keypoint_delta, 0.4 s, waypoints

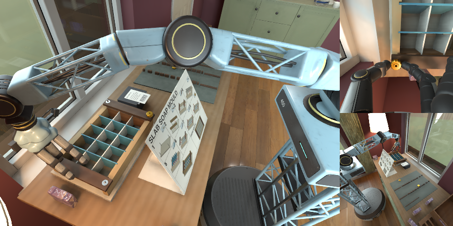R -387 610 356, 0 100 0, 91 0 -40, 26, tips 0 -26 176, 30 125 157, 0 23 178, -30 125 156. Base. Camera 726, 4 72 70, 100 -6 0

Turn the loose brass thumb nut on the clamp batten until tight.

R501499500529500507469500494t500528488i500490507m500459479r500489508 B500500500
